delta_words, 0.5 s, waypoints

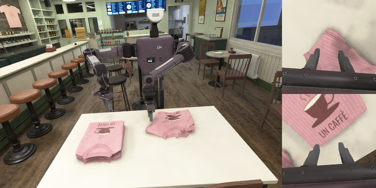R -281 561 1020, 0 100 0, -82 0 57, 45. L 25 628 957, 0 100 0, -13 0 99, 44. Base. Camera 752, -3 42 91, 100 7 0

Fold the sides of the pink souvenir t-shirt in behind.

R left 4 up 1 away 1 tipaway 0 L left 27 down 71 away 11 cw 20 B500500500
